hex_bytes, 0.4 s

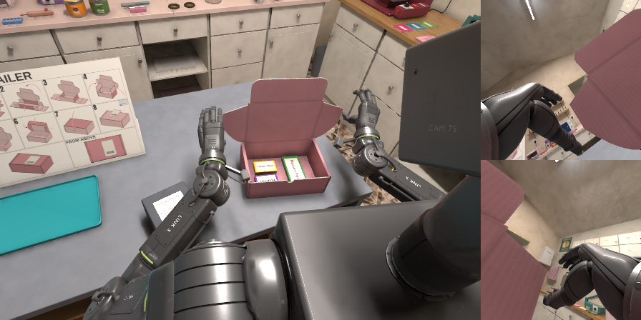R 359 489 673, -12 34 93, 30 -88 36, 58, tips 13 4 105, 17 74 105, 4 74 105, -11 75 103, -23 76 91. L -31 503 565, 1 45 89, 9 89 -45, 78, tips 13 6 105, 18 -83 106, 3 -85 105, -10 -86 102, -23 -85 87. Base. Camera 685, 4 75 66, 100 -5 0

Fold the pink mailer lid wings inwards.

7F78047EF80080080049A80080080080080080080080080080080080080080080078069996593272A54E07E8008008008008008008008008008008008008008008008007FF803
